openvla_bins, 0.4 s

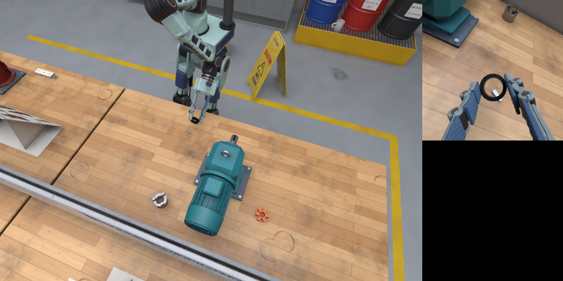R -74 -117 1152, -29 95 12, -84 -20 -50, 44. Base. Camera 1018, 0 -52 -86

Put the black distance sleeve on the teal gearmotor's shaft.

182 139 110 96 51 120 59 128 128 128
